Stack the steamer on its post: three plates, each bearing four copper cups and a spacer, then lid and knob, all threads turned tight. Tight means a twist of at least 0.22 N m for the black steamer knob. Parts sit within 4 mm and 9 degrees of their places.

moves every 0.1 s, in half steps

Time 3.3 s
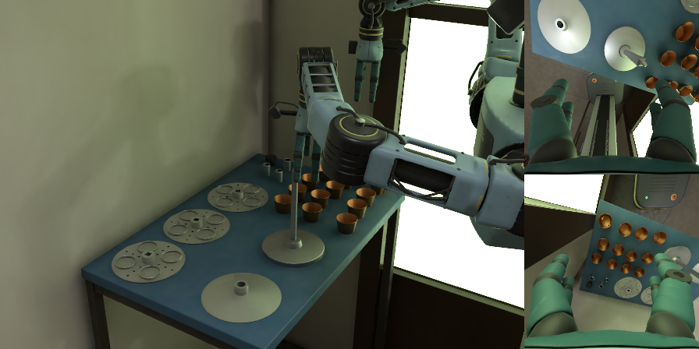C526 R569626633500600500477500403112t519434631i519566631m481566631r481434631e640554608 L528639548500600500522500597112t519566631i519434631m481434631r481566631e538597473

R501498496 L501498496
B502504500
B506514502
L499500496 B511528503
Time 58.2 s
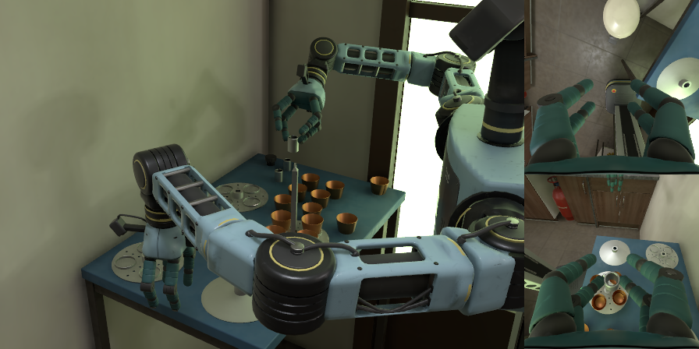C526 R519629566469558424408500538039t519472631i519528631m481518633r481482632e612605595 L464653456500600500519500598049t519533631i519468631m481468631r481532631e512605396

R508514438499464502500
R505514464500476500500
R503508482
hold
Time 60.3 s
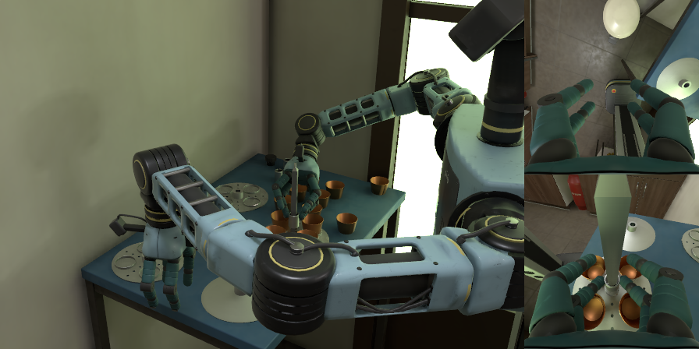C526 R520676560479557420403500525039t519472631i519528631m481518633r481483632e602615596 L464653456500600500519500598049t519533631i519468631m481468631r481532631e512605396

hold
hold
hold
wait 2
R503500497m500498499r500501499
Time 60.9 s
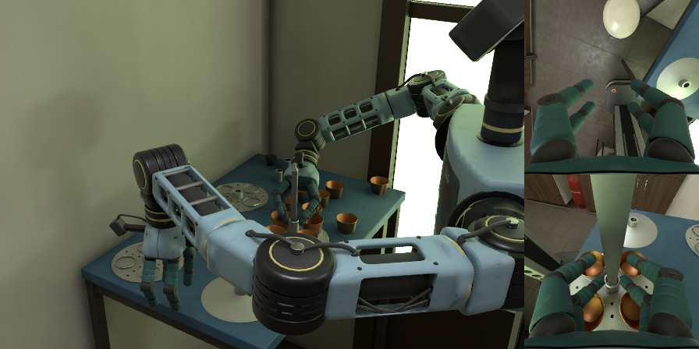C526 R520679560479557421403500525039t519472631i519528631m481519633r481482632e602616596 L464653456500600500519500598049t519533631i519468631m481468631r481532631e512605396

Rm500501500r500501500
Rt500498500i500502500m500502500r500498500
R504496501t500495500i500505500m500503500r500496500
R509480524t500492500i500508500m500513499r500486499
R515460555t500496500i500504500m500515498r500485499
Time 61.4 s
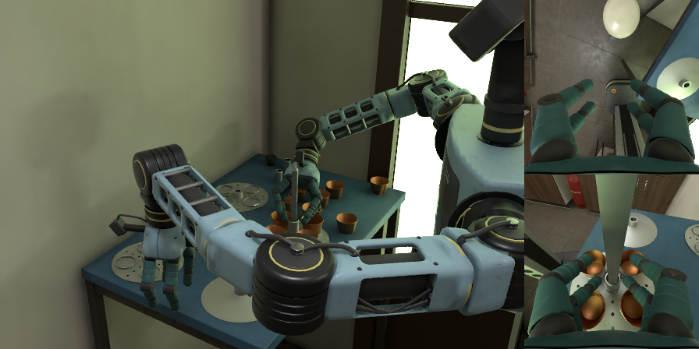C526 R521677562479557421403500525051t519466631i519533631m481527633r481474632e602616596 L464653456500600500519500598049t519533631i519468631m481468631r481532631e512605396

R514444586500506500500t499500500i500501500m500510498r500490499
R506440604500514500500t500502500i500499500m500503499
R486454607500528500500
R465472600500538500500
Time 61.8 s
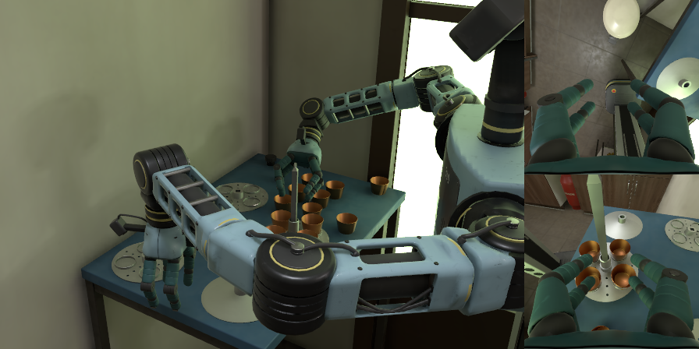C526 R520669578473557423406500534050t519467631i519533631m481533631r481467631e604613596 L464653456500600500519500598049t519533631i519468631m481468631r481532631e512605396

R449488593500546500500
R440498586500550500500
R439506584500552500500
R437512583502554501500
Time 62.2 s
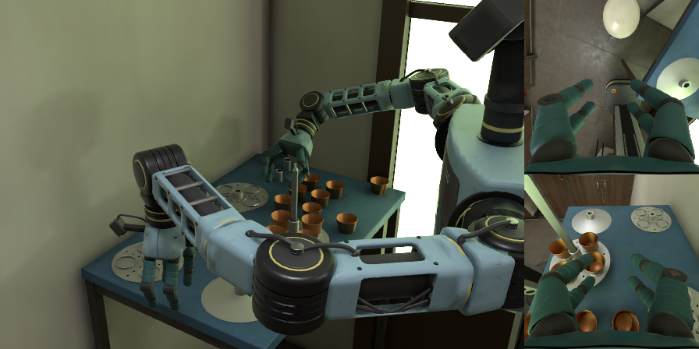C526 R511669592454557432417501556049t519468631i519533631m481533631r481467631e602614596 L464653456500600500519500598049t519533631i519468631m481468631r481532631e512605396

R440518582502554501500
R438524579502554501500
R441530578501554502500e469518499
R441536578501554502500
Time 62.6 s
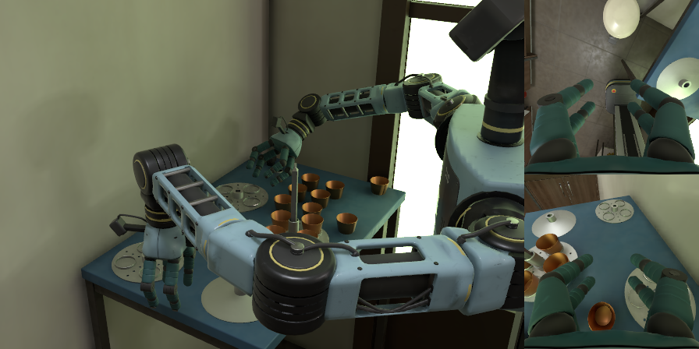C526 R500673605437557447436501577049t519468631i519533631m481533631r481467631e598617596 L464653456500600500519500598049t519533631i519468631m481468631r481532631e512605396

R441538578502554501500
R441540578502554501500
R439540578502554501500
R440538574502552501500e452544485
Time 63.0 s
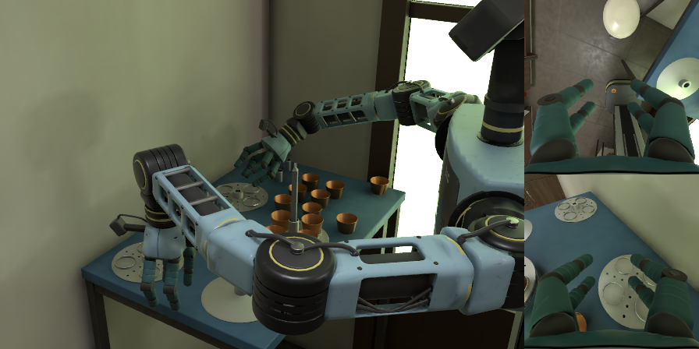C526 R491679618425557466460501592049t519468631i519533631m481533631r481467631e592621594 L464653456500600500519500598049t519533631i519468631m481468631r481532631e512605396

R447534565502546501500e455544482
R459528552502538501500e461540484
R475518534502526501500
hold
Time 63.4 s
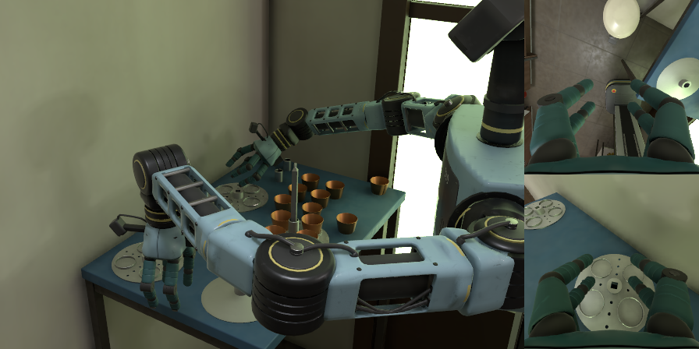C526 R484684626420557481477501597049t519468631i519533631m481533631r481467631e586627592 L464653456500600500519500598049t519533631i519468631m481468631r481532631e512605396

hold
hold
hold
R499512496t500503500i500496500m500496500r500504500
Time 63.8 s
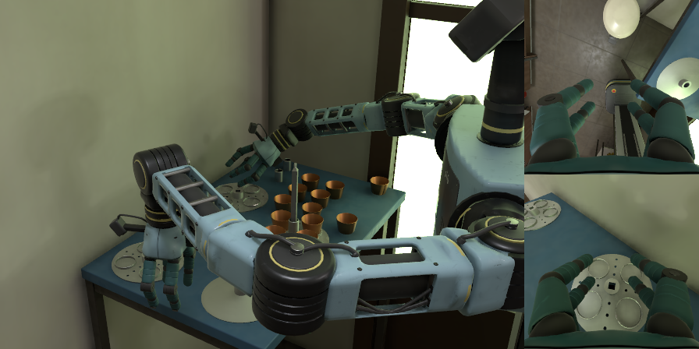C526 R483684627420557483479500598049t519468631i519533631m481533631r481467631e586628592 L464653456500600500519500598049t519533631i519468631m481468631r481532631e512605396

R499526496t500506499i500491499m500490499r500510499
R499538496t500503500i500497500m500497500r500503500
R501544498t500508499i500488498m500488498r500512498
R501542496t500499500i500502500m500502500r500498500
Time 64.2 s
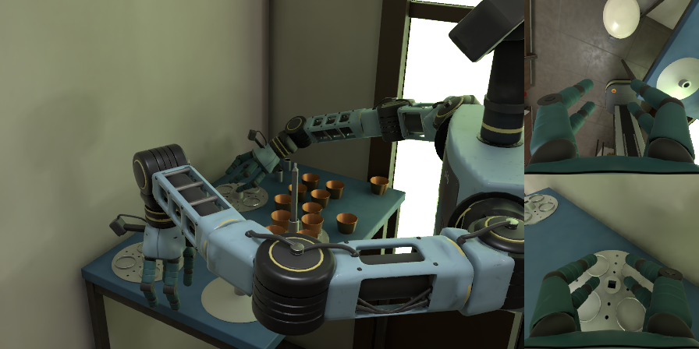C526 R483690627420557483479500598033t519475631i519524630m481524630r481476630e583631590 L464653456500600500519500598049t519533631i519468631m481468631r481532631e512605396

R503540497
R503526497i500505501
hold
hold
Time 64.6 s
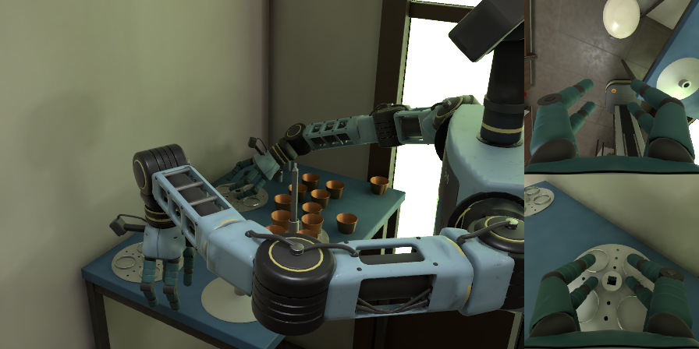C526 R483694626420557483479500598041t519471631i519529631m481528631r481472631e580634588 L464653456500600500519500598049t519533631i519468631m481468631r481532631e512605396

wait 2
R501498496m500491500r500509500
hold
Rm500491500r500509500
hold
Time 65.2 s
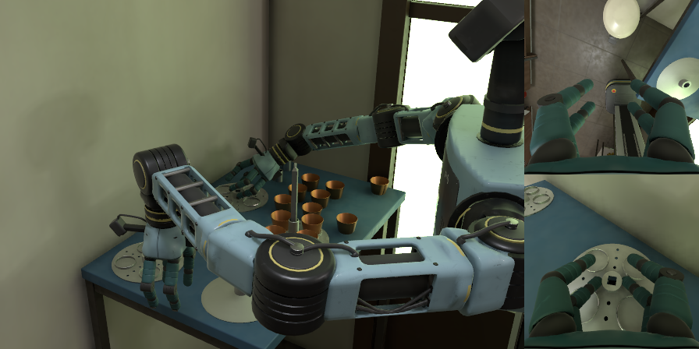C526 R483695626420557483479500598041t519471631i519529631m481522631r481479631e580634588 L464653456500600500519500598049t519533631i519468631m481468631r481532631e512605396

Rm500492500r500505500
Rm500491499r500508500
Rm500490498r500509499
Rm500488497r500511498
Rm500486496r500513496
Rr500514495
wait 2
R501464498
R504428495
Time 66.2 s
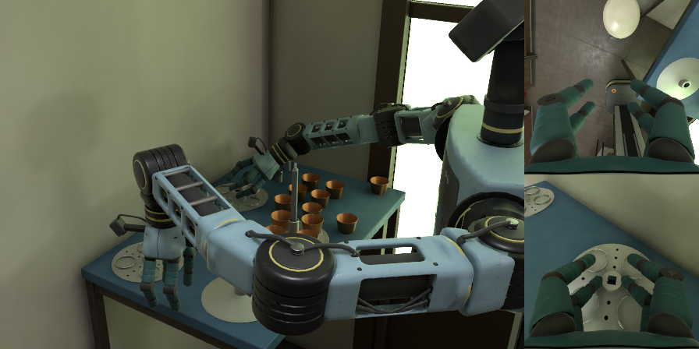C526 R483693626420557483479500598041t519471631i519529631m481521632r481480632e581633588 L464653456500600500519500598049t519533631i519468631m481468631r481532631e512605396

R509392484500492500500
R523376465500480500500
R533376445500466500500
R540380431500456500500
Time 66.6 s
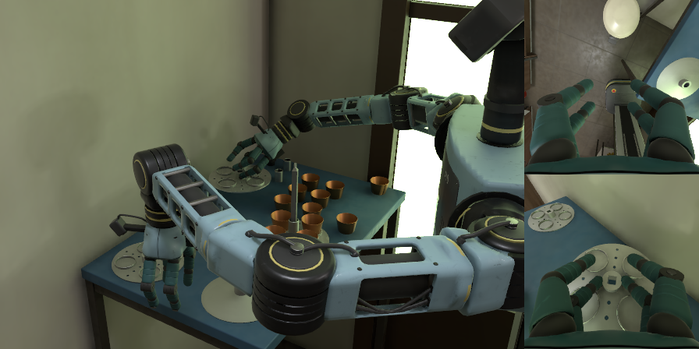C526 R486675621422558475469500595042t519471631i519529631m481521632r481480632e590624593 L464653456500600500519500598049t519533631i519468631m481468631r481532631e512605396

R545388422500450500500
R546390418500448500500
R546392416500446500500
R547390414500446500500
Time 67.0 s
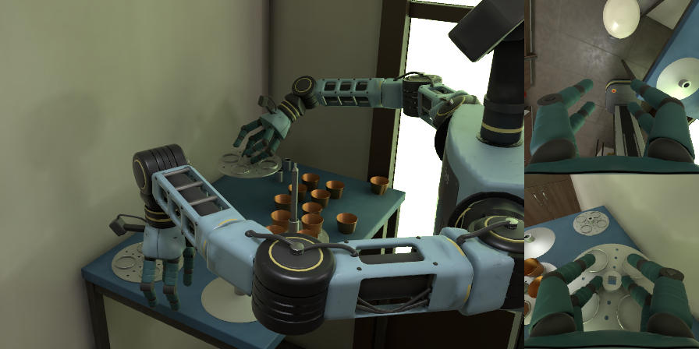C526 R493659609432558456445500584042t519471631i519529631m481521632r481480632e597617596 L464653456500600500519500598049t519533631i519468631m481468631r481532631e512605396

R547392414498446499500
R547392414498446499500
R547396414498446499500
R548402412500446500500
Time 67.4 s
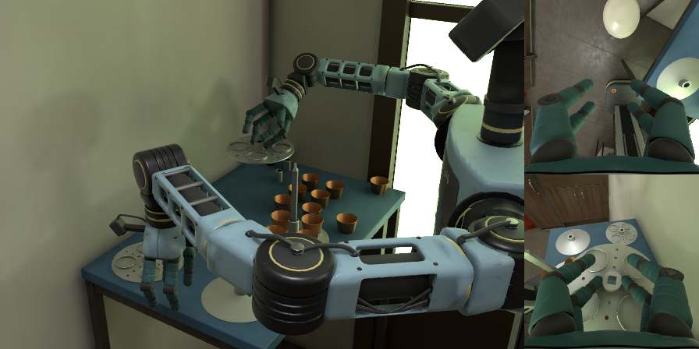C526 R500643596447558438424500566042t519471631i519529631m481521632r481480632e599613596 L464653456500600500519500598049t519533631i519468631m481468631r481532631e512605396

R551416407500446500500
R554430399499446502500
R558452390498444501500
R561470383498444499500
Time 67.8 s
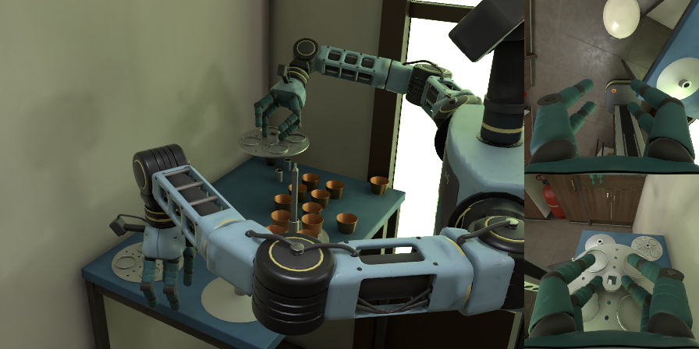C526 R509633580466558426409499542042t519471631i519529631m481521632r481480632e600611596 L464653456500600500519500598049t519533631i519468631m481468631r481532631e512605396

R563488381498446499500
R560498384498448499500
R551508407500454500500
R538516430500462500500
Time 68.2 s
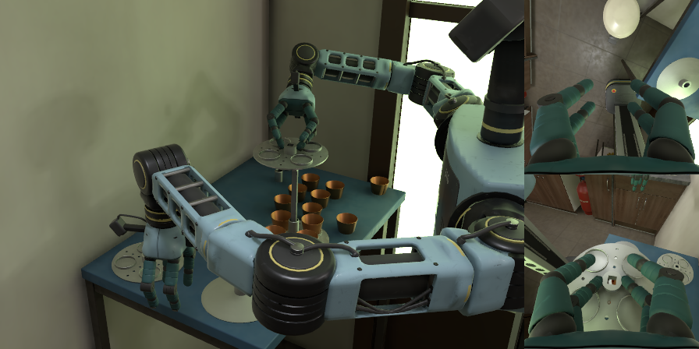C526 R518633564486558420401500517042t519471631i519529631m481521632r481480632e601611596 L464653456500600500519500598049t519533631i519468631m481468631r481532631e512605396

R523514459500474500500
hold
hold
hold
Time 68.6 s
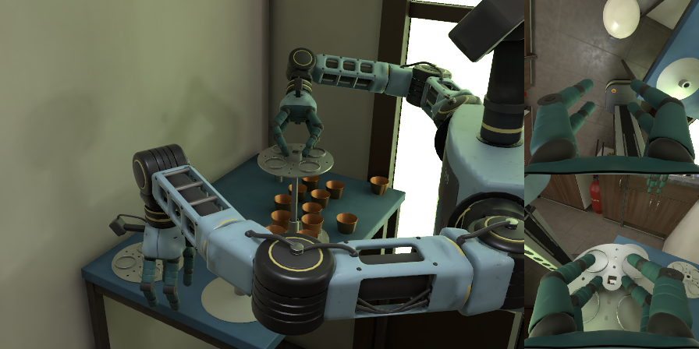C526 R520635560493558419400500508042t519471631i519529631m481521632r481480632e600612596 L464653456500600500519500598049t519533631i519468631m481468631r481532631e512605396

hold
R503510497
R503524497500502500500
R503534497
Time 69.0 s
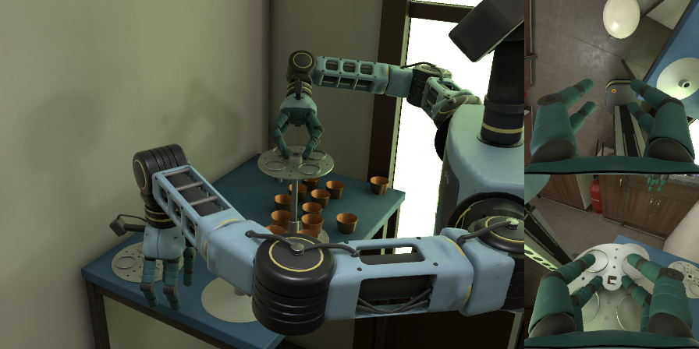C526 R520637560493558419400500509042t519471631i519529631m481521632r481480632e600612596 L464653456500600500519500598049t519533631i519468631m481468631r481532631e512605396

R502540499500504500500
R503552497
R503568497
R503596497
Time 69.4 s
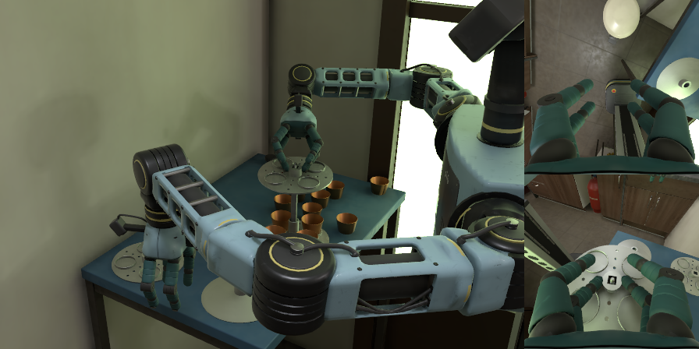C526 R520646560492557419401500510042t519471631i519529631m481521632r481480632e601613596 L464653456500600500519500598049t519533631i519468631m481468631r481532631e512605396

R502618499
R503630497500500500500
R503626497
R503604497
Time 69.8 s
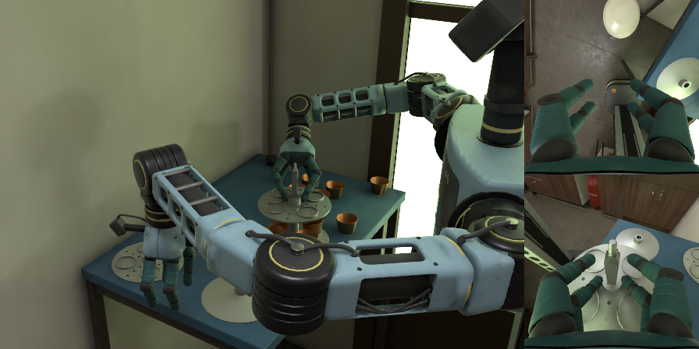C526 R520665560492557418400500510042t519471631i519529631m481521632r481480632e600617596 L464653456500600500519500598049t519533631i519468631m481468631r481532631e512605396

R503576497
R503544497
hold
hold
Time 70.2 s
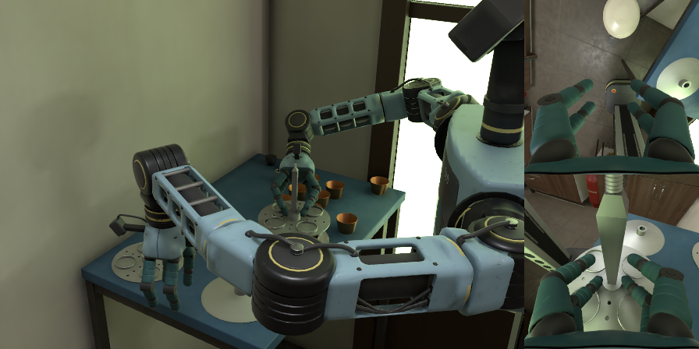C526 R520673560492557418401500510042t519471631i519529631m481521632r481480632e598620595 L464653456500600500519500598049t519533631i519468631m481468631r481532631e512605396

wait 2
R501500496m500498499r500501499
Rm500499500r500499500
Rt500498500i500502500m500502500r500498500
R502498501t500495500i500505500m500504500r500496500
R505480525t500489500i500511500m500515499r500484499
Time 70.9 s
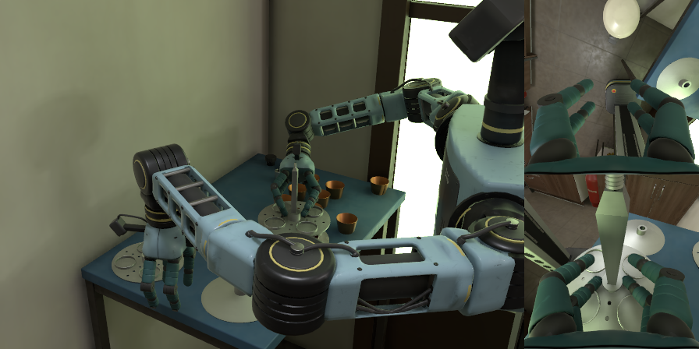C526 R520673560492557418401500510045t519469631i519530631m481524633r481478632e598620595 L464653456500600500519500598049t519533631i519468631m481468631r481532631e512605396

R509462553t500491500i500509500m500518498r500482499
R514444586504504499500t500496500i500505500m500513498r500487499
R518440606511506499500m500505499
R524452614522514496500r500498500
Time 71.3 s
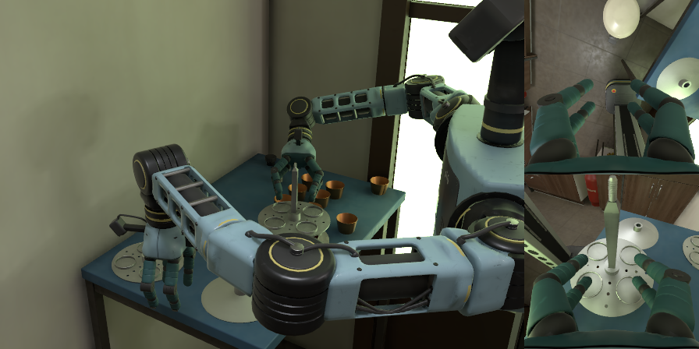C526 R522667571491559420401500512061t519461631i519538631m481539631r481462631e599617596 L464653456500600500519500598049t519533631i519468631m481468631r481532631e512605396

R526468614533520493500
R529486611543528490500
R530498607547530489500
R529510605550530486500
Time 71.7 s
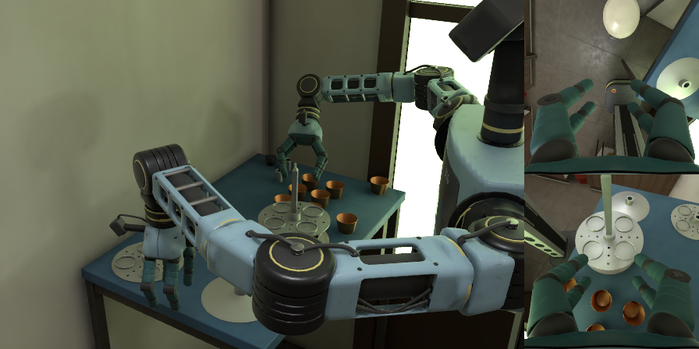C526 R525664589484573434403501524061t519461631i519538631m481539631r481461631e604612596 L464653456500600500519500598049t519533631i519468631m481468631r481532631e512605396

R527520604551530484500
R526532602551532482500
R524542599550532480500r500501500
R525550597549532477500
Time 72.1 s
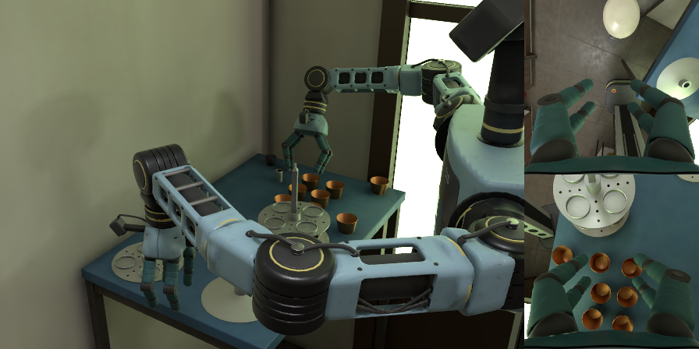C526 R529669606482589458408500540061t519461631i519538631m481539631r481461631e607609596 L464653456500600500519500598049t519533631i519468631m481468631r481532631e512605396

R525556597549532475500
R525560597548534473500
R522562599549534471500
R522562599547534470500e460532502
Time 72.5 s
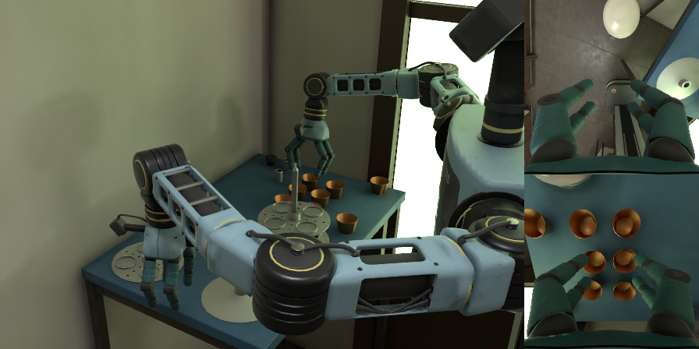C526 R532678623491598484417501555060t519461631i519538631m481539631r481461631e605611596 L464653456500600500519500598049t519533631i519468631m481468631r481532631e512605396

R521560596545532468500
R519550583538528470500
R514540565530522476500
R509526540522514484500
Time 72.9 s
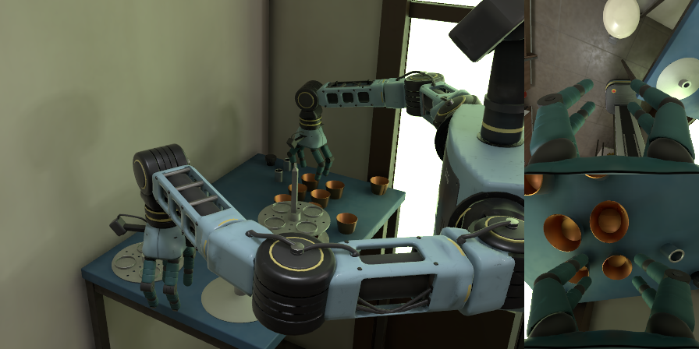C526 R535687637506600505427501568060t519461631i519538631m481539631r481461631e597617596 L464653456500600500519500598049t519533631i519468631m481468631r481532631e512605396

hold
hold
hold
hold
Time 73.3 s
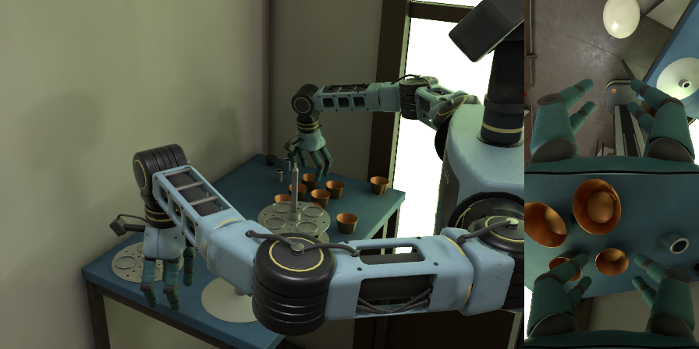C526 R536689640510599510429500570060t519461631i519538631m481539631r481461631e595618595 L464653456500600500519500598049t519533631i519468631m481468631r481532631e512605396

hold
hold
R503518497t500506500i500494500m500494500r500506500
R502536499t500512500i500488500m500488500r500512500
R502540499t500512500i500488500m500488500r500512500
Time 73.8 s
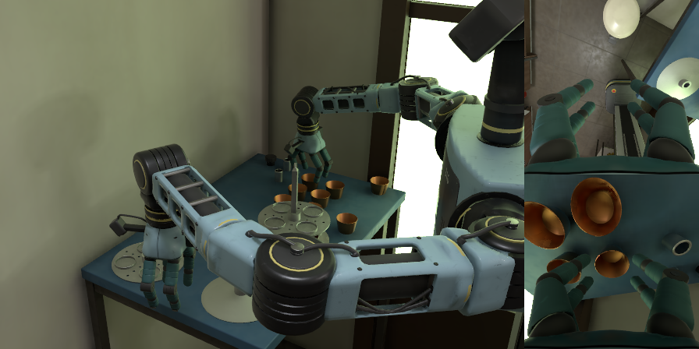C526 R536691640510599510429500570050t519467631i519533631m481534631r481466631e595619595 L464653456500600500519500598049t519533631i519468631m481468631r481532631e512605396

R501532498t500511500i500489500m500488500r500512500
R501516496500500500500t500503500i500495499m500495499r500505499
Rt500505499i500491498m500491498r500509498
Rt500507498i500487496m500487496r500512496
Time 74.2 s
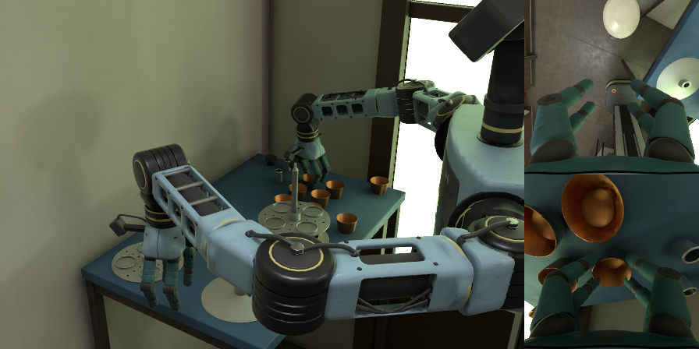C526 R536695640510599510429500570033t519475631i519525631m481526631r481475631e594621595 L464653456500600500519500598049t519533631i519468631m481468631r481532631e512605396

R501494498i500489497m500488497
R501464498m500490497
R500428494500502500500
R493406469500516500500
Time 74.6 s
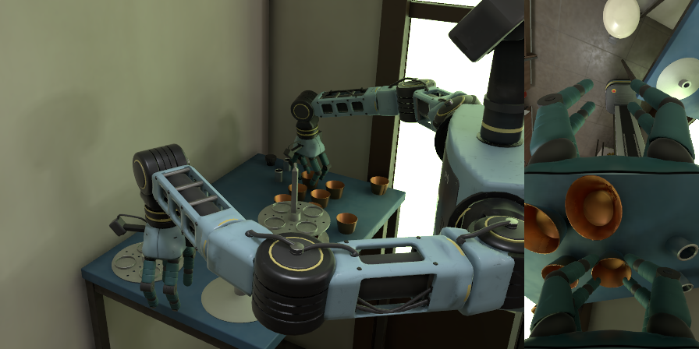C526 R536691640510599510429500570031t519476630i519524630m481524630r481476630e595619595 L464653456500600500519500598049t519533631i519468631m481468631r481532631e512605396

R481402438500534500500
R469416403500554500500
R459432379500568500500
R455444365498576499500
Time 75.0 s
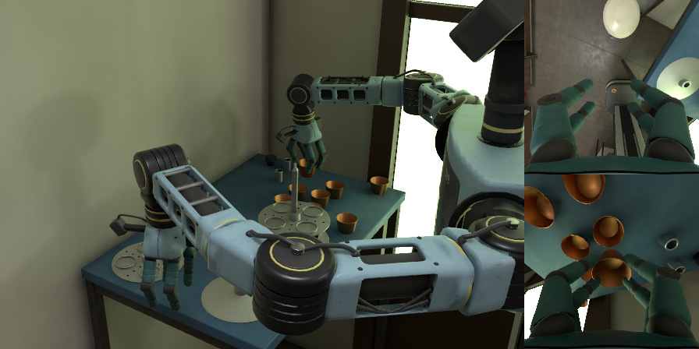C526 R532678628511599508447499585031t519476630i519524630m481524630r481476630e597616596 L464653456500600500519500598049t519533631i519468631m481468631r481532631e512605396

R454450361498578499500
R453452358498580499500
R452454356498580499500e462510495
R452462354498582499500e456512493
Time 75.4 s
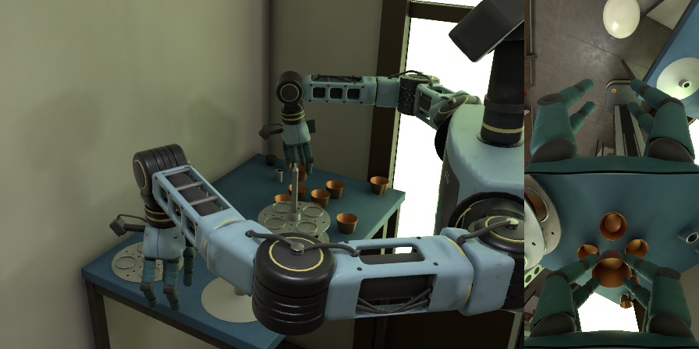C526 R525670607514599503486499599031t519476630i519524630m481524630r481476630e593617595 L464653456500600500519500598049t519533631i519468631m481468631r481532631e512605396

R451468351498582501500e450514491
R451480351498580501500e445522488
R454490356498578499500e442526484
R463504382498564499500e450524485
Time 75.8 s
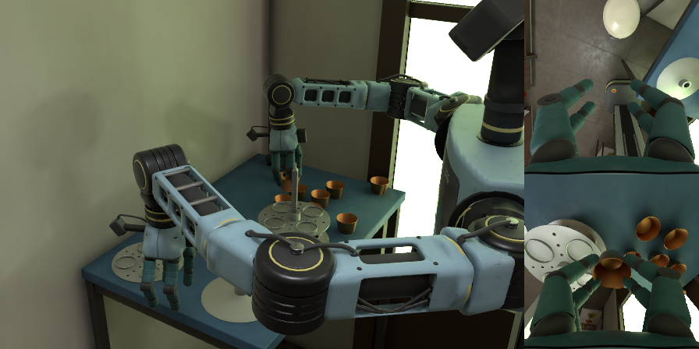C526 R517667584513599497529499596031t519476630i519524630m481524630r481476630e586619594 L464653456500600500519500598049t519533631i519468631m481468631r481532631e512605396

R474516413498550499500
R487530448
R494538473
R499530489
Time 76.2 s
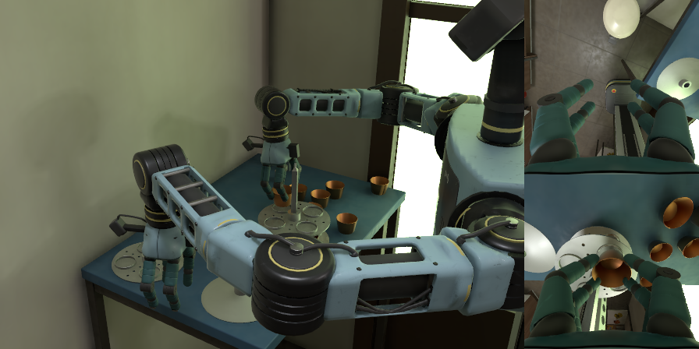C526 R514670573513599493548500587031t519476630i519524630m481524630r481476630e582622592 L464653456500600500519500598049t519533631i519468631m481468631r481532631e512605396

R501518496499502502500
hold
hold
hold
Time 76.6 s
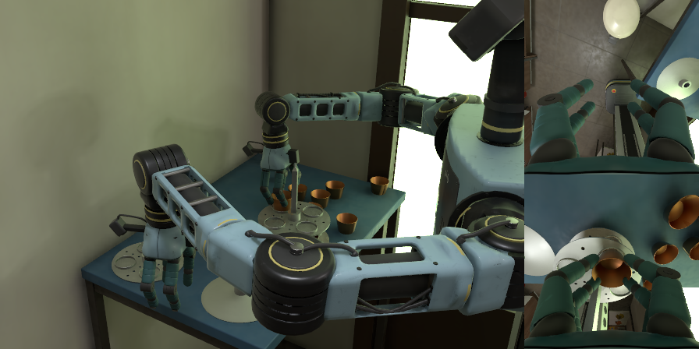C526 R514673573512599493549500587031t519476630i519524630m481524630r481476630e582623592 L464653456500600500519500598049t519533631i519468631m481468631r481532631e512605396

hold
Rt500503499i500495499m500495499r500505499
R501500498t500501500i500501500m500501500r500501500
Rt500498500i500502500m500502500r500498500
R501496498t500496500i500504500m500504500r500496500
R502484499t500488500i500510500m500510500r500489500
R503466503500498500500t500486500i500513500m500513500r500487500
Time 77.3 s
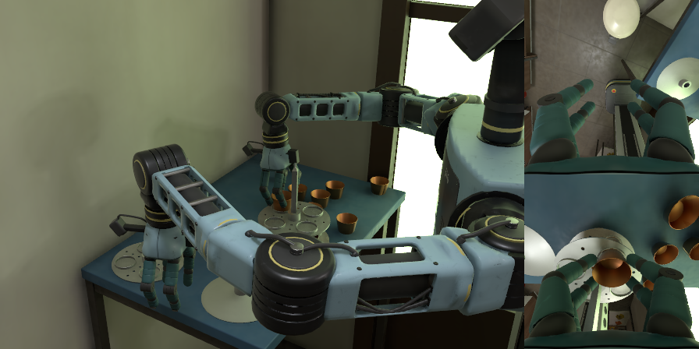C526 R513673573512599493549500587042t519471631i519529631m481530631r481471631e582623592 L464653456500600500519500598049t519533631i519468631m481468631r481532631e512605396

R505452525501490498500t500490500i500510500m500509500r500490500
R507448552501476498500t500496500r500495500
R509462588501460498500
R511484616500446500500
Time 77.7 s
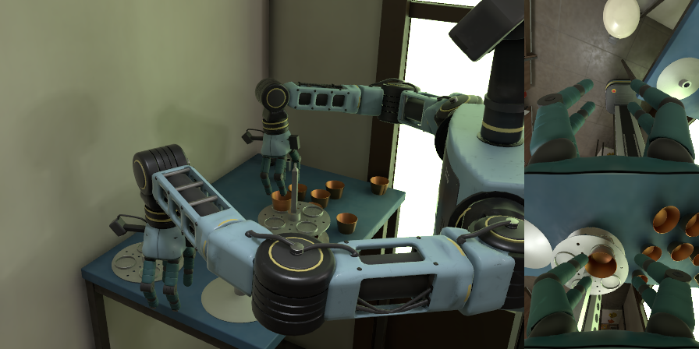C526 R514666579513599494540500592061t519461631i519538631m481538631r481462631e583620593 L464653456500600500519500598049t519533631i519468631m481468631r481532631e512605396

R511520629502434501500
R514552627502428501500
R514588607502426501500
R512608585502428501500
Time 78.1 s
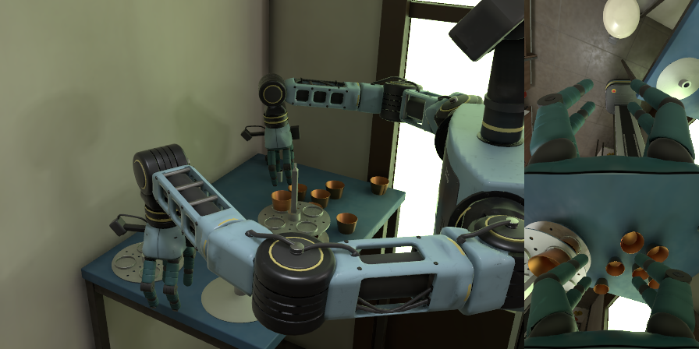C526 R515671599514599498505501600061t519461631i519539631m481538631r481462631e584620593 L464653456500600500519500598049t519533631i519468631m481468631r481532631e512605396

R508610563504438501500
R506594544504450501500
R505562526
R505534512502484501500
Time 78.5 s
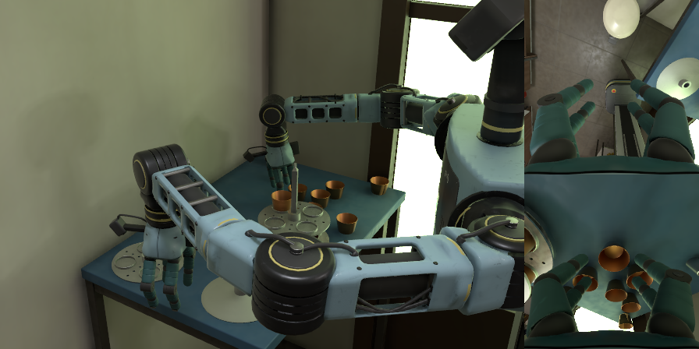C526 R516687608514599503476501597061t519461631i519539631m481538631r481462631e583624592 L464653456500600500519500598049t519533631i519468631m481468631r481532631e512605396

R503512503
hold
hold
hold
R501518498t500512500i500488500m500488500r500512500
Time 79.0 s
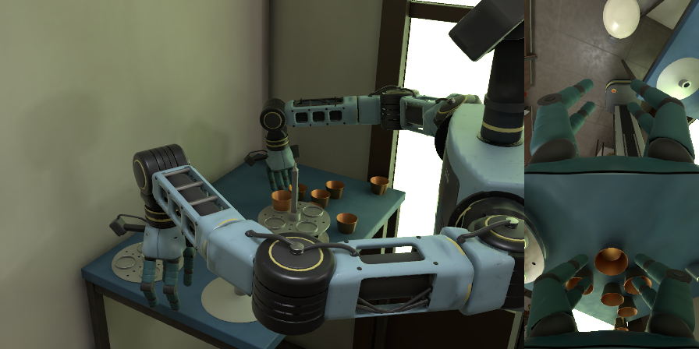C526 R516689609514599504474500596061t519461631i519539631m481538631r481462631e584624592 L464653456500600500519500598049t519533631i519468631m481468631r481532631e512605396

R501536496
R501542496t500512500i500488500m500488500r500512500
R501532496t500501500i500498500m500498500r500503500
Rt500504499i500493499m500493499r500507499
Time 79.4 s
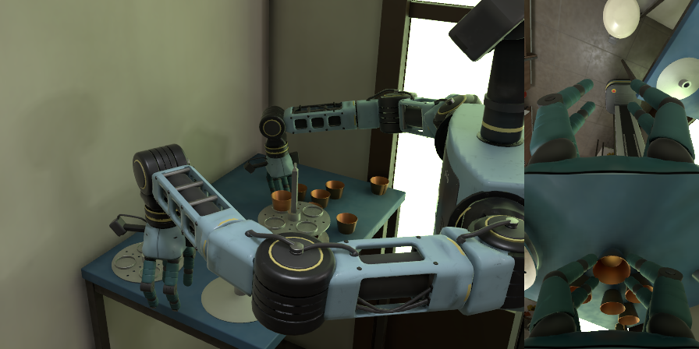C526 R516694609514599504474500596037t519474631i519527631m481527631r481473631e583626591 L464653456500600500519500598049t519533631i519468631m481468631r481532631e512605396

Rt500507498i500489497m500489497r500511497
Rm500489498
R501494498t500505499i500493498m500492498r500508498
R502464499i500493499m500493499
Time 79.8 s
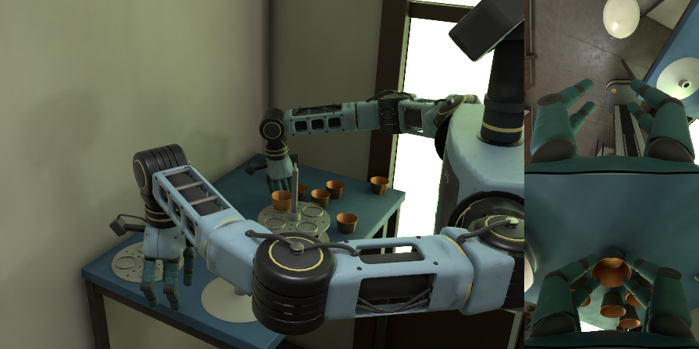C526 R516695609514599504474500596032t519476630i519524630m481524630r481476630e583627591 L464653456500600500519500598049t519533631i519468631m481468631r481532631e512605396

R500428494e506472508
R489398476502496501500
R474384455502492501500
R457388428500490500500t500506499i500490497m500490497r500509498
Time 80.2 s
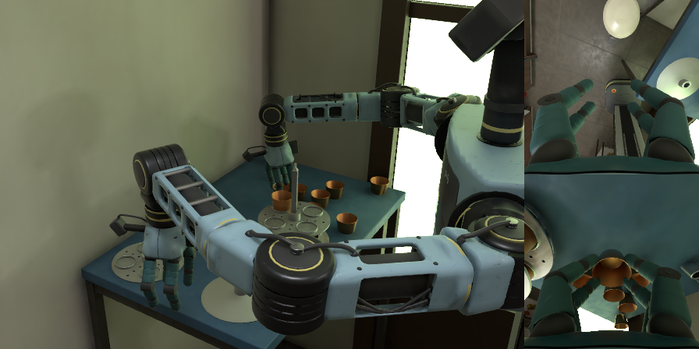C526 R514683606513599504472499596033t519476630i519525631m481525631r481476630e583622592 L464653456500600500519500598049t519533631i519468631m481468631r481532631e512605396

R442400407500488500500i500489497m500489497r500511497
R433420390498486499500t499507499i500488497m500488497
R426438379500484500500m500489497
R424460372500484500500
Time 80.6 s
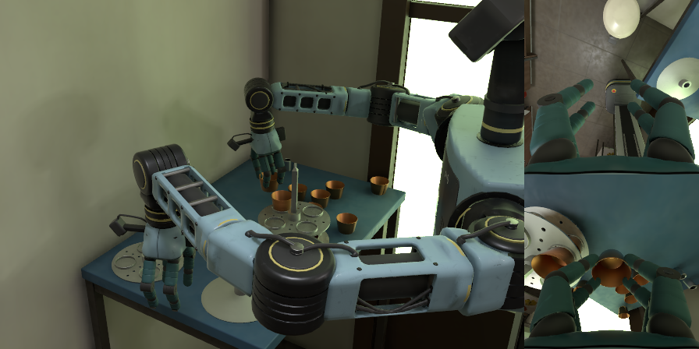C526 R505669591513599505465500594032t519476630i519524630m481524630r481476630e574622590 L464653456500600500519500598049t519533631i519468631m481468631r481532631e512605396

R427476369500484500500t500504499i500493498m500493498r500507498
R451490366500484500500e429510458
R482494367500484500500r500507499e459498475
R533498376500484500500e498496499
